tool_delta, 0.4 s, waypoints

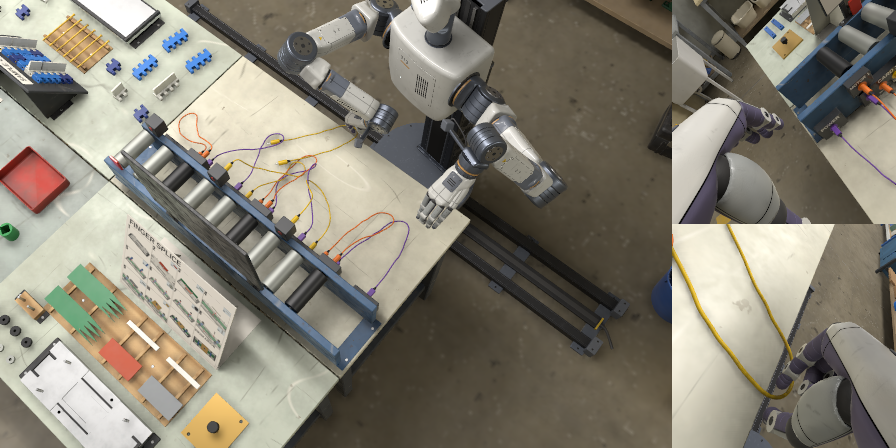R 9 1868 1092, 5 100 6, -77 0 64, 9, tips 15 29 124, 15 64 125, 7 44 74, -10 41 66, -21 39 59. L 206 1463 653, 0 100 0, 76 0 65, 96, tips 15 12 123, 21 -106 124, 4 -106 125, -13 -107 122, -28 -104 102. Base. Camera 1880, -3 93 38, 100 3 0

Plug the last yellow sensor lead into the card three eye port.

R498507498498500478499t500500500i500500500m500500500r500500500l500500500 L500500500 B500500500
